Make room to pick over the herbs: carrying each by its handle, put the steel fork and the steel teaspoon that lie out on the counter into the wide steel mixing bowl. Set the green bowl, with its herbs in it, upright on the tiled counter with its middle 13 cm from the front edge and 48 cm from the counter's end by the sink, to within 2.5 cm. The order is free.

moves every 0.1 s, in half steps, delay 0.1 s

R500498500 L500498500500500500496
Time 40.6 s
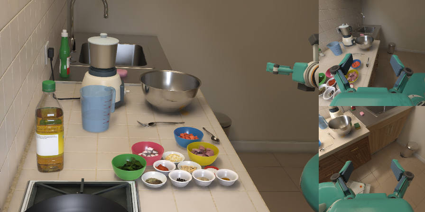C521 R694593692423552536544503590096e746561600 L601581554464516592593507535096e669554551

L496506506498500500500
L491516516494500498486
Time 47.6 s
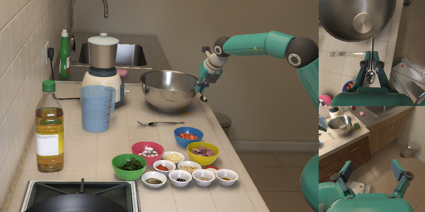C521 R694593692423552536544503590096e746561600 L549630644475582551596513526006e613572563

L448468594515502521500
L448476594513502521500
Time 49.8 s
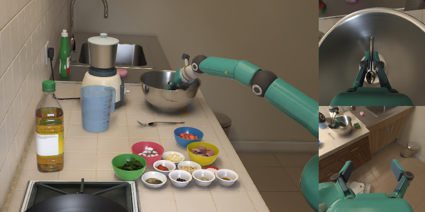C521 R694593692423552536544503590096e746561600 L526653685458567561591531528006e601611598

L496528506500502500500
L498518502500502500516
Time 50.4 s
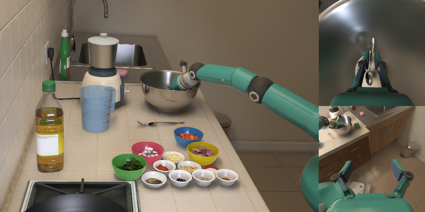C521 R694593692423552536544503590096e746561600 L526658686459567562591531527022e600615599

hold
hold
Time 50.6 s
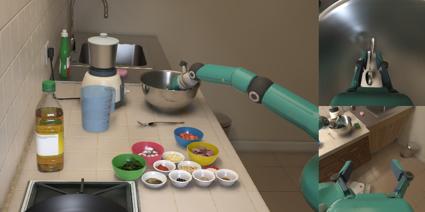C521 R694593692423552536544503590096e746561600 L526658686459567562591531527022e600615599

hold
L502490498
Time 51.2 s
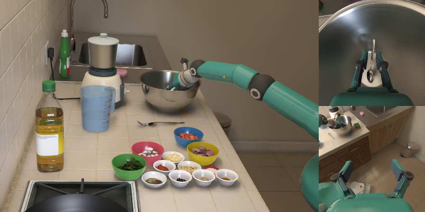C521 R694593692423552536544503590096e746561600 L526653685459567562591531527022e600612598

L505452480492510508500
L507456476479526521500
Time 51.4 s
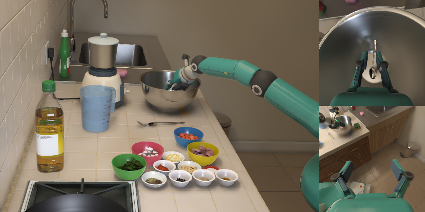C521 R694593692423552536544503590096e746561600 L527647683459567561591534523022e601606595

L505458474465542536500
L505460470458554542500
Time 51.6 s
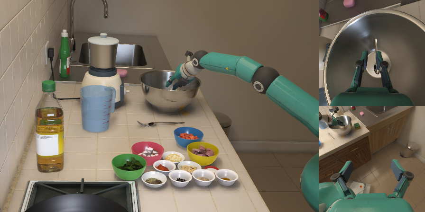C521 R694593692423552536544503590096e746561600 L527643680459569559588548505022e602603594

L503460468456558544503
L502464464456560544500
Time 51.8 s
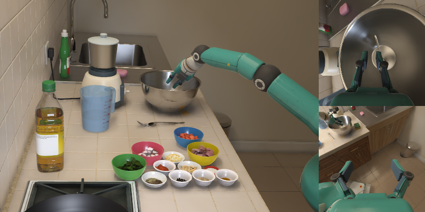C521 R694593692423552536544503590096e746561600 L528639676460572556577560478022e602601593

L502466462454564544500
L502470460452568544500
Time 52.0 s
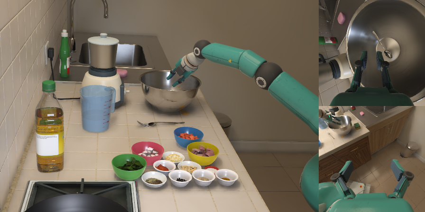C521 R694593692423552536544503590096e746561600 L528636672461575553558565451025e602599592

L500472458450570544500
L500476456448572544500
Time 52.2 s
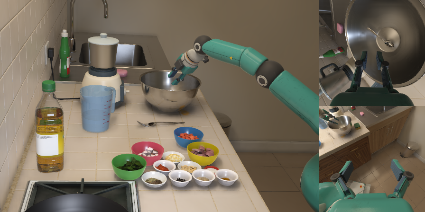C521 R694593692423552536544503590096e746561600 L528633668461578550531562427025e602598590

L500476456448574544500
L500480454448578540503
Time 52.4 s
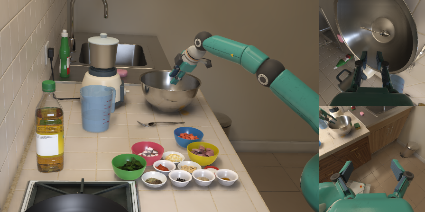C521 R694593692423552536544503590096e746561600 L528630663461580545499549413025e603596589

L500484452448580538500
L500486452448580538500
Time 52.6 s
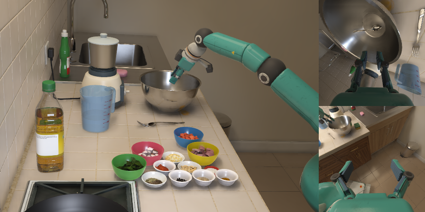C521 R694593692423552536544503590096e746561600 L528629659462582542474534410025e603595589

L500488452448582536504
L500492452445584532500
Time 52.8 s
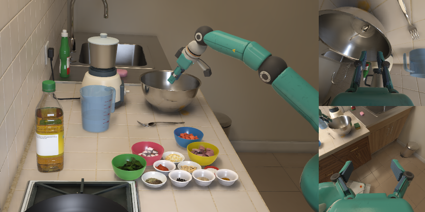C521 R694593692423552536544503590096e746561600 L527628653461585536438505422030e603592585

L498498450445584530500
L496504450447584528500
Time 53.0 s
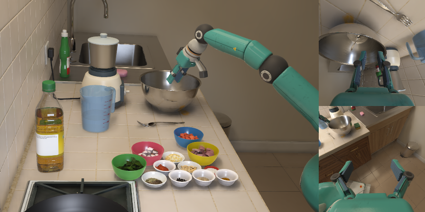C521 R694593692423552536544503590096e746561600 L527628647462587531418483446030e603591584

L498508452449584526500
L498516454449584524500
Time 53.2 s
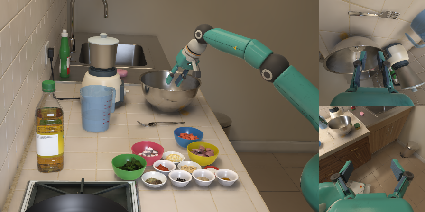C521 R694593692423552536544503590096e746561600 L527629643462588527409470470030e603590583

L498520458449582520503
L498528464451580518500
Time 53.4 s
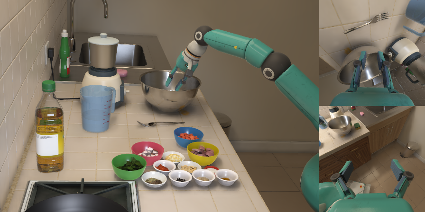C521 R694593692423552536544503590096e746561600 L526631637462590521410458514030e603588580

L497534468453578516500
L497540474452576512500
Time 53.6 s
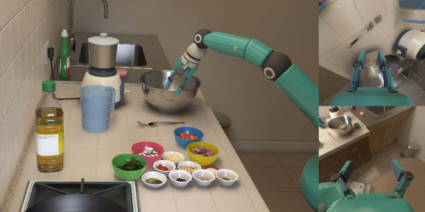C521 R694593692423552536544503590096e746561600 L526635634461591516422458547033e603587578

L497542482454576510500
L500546490456572508500
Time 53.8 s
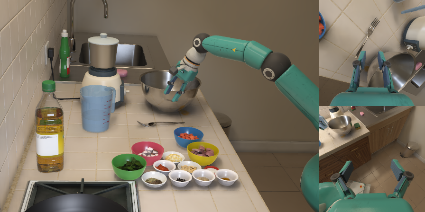C521 R694593692423552536544503590096e746561600 L525640632461592511441466573033e602588579

L500546494458568508500
L500544500464558506500
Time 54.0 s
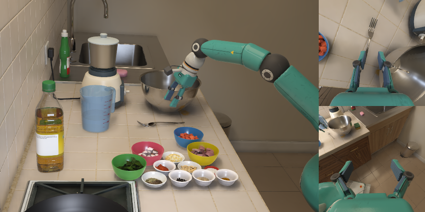C521 R694593692423552536544503590096e746561600 L525644631461592508457475587033e602589579

L498544504472546503500
L500542506484526501500
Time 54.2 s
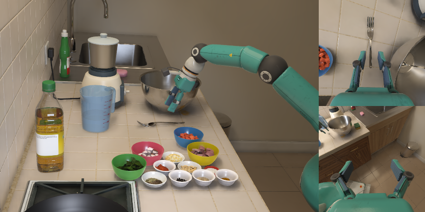C521 R694593692423552536544503590096e746561600 L525649632461592504476485596033e601591580

L500536506
L500524506
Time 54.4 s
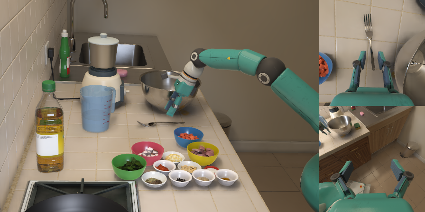C521 R694593692423552536544503590096e746561600 L525654632461592503484490598033e600593582

L500514504
hold
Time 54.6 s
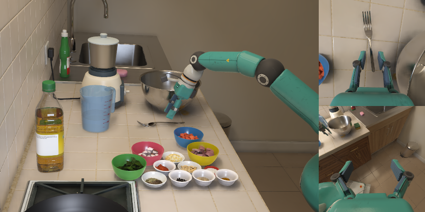C521 R694593692423552536544503590096e746561600 L525657633461592503483490598033e600594582

L500500500
hold
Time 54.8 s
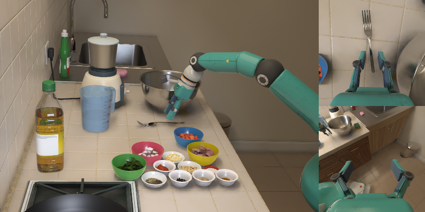C521 R694593692423552536544503590096e746561600 L525657633461592503483490598033e600595583

hold
L502506502
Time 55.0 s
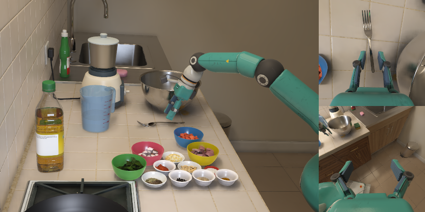C521 R694593692423552536544503590096e746561600 L525657633461592503483490598033e600595583

L502514502500502500500
L502524502
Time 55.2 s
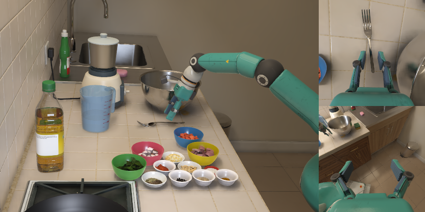C521 R694593692423552536544503590096e746561600 L525659633461592503484490598033e599595583

L500526502
L500520502
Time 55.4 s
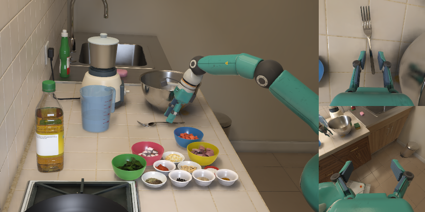C521 R694593692423552536544503590096e746561600 L525662634461592503484490598033e599596583

L502512500
L502506500
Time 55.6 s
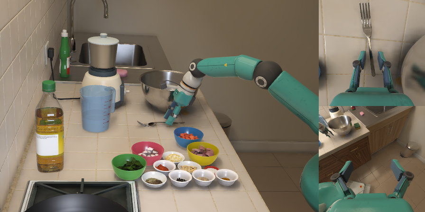C521 R694593692423552536544503590096e746561600 L525664634461592503484490598033e599596583

hold
hold
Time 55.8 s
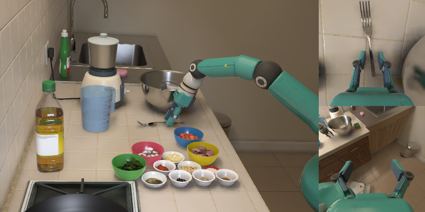C521 R694593692423552536544503590096e746561600 L525664634461592503484490598033e599597583

L500498500500500500467
hold
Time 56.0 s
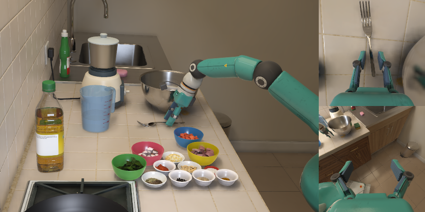C521 R694593692423552536544503590096e746561600 L525664634461592503484490598033e599597583

hold
hold
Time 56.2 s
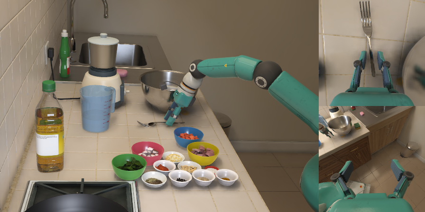C521 R694593692423552536544503590096e746561600 L525664634461592503484490598019e599597583

hold
hold
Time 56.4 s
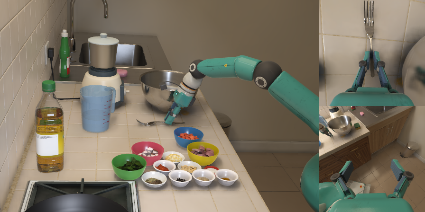C521 R694593692423552536544503590096e746561600 L525664634461592503484490598009e599597583

hold
hold
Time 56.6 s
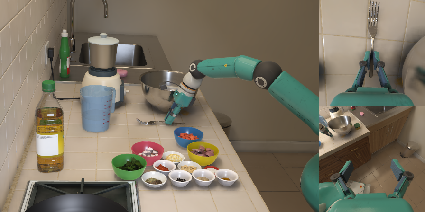C521 R694593692423552536544503590096e746561600 L525664634461592503484490598008e599597583

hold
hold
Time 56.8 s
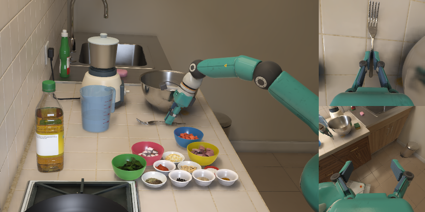C521 R694593692423552536544503590096e746561600 L525664634461592503484490598008e599597583

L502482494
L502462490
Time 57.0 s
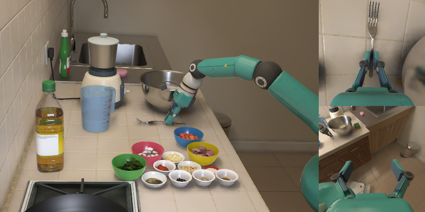C521 R694593692423552536544503590096e746561600 L525663633461592503484490598008e599596583

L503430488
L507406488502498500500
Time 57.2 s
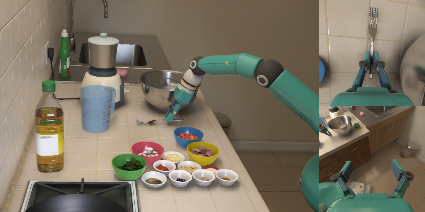C521 R694593692423552536544503590096e746561600 L525657632461592503484490598009e600593581

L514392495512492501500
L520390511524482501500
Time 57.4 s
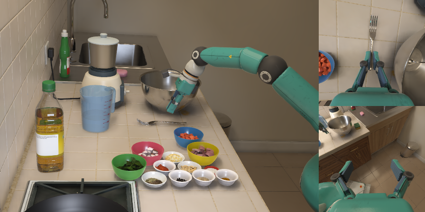C521 R694593692423552536544503590096e746561600 L527645632460591506482486597000e602588579

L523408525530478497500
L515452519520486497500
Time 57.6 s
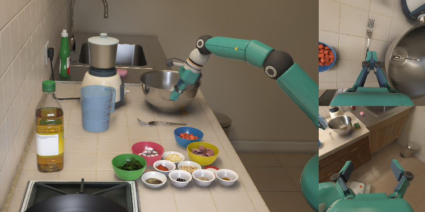C521 R694593692423552536544503590096e746561600 L529635634460591513474475593000e605585578

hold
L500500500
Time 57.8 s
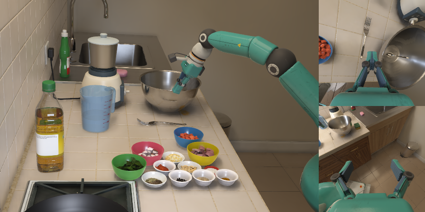C521 R694593692423552536544503590096e746561600 L530633635460591515472473592000e605584577

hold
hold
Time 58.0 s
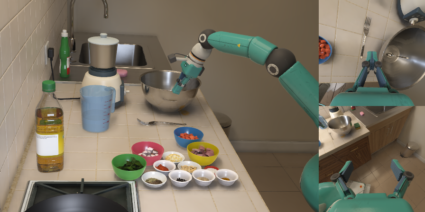C521 R694593692423552536544503590096e746561600 L530634635460591514472473592000e605584577

L494506490496502500510
L485520483492506500529
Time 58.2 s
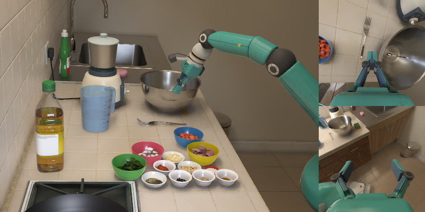C521 R694593692423552536544503590096e746561600 L530634635460591514472473592000e605584577

L481550483484512499500
L484574491478518497532
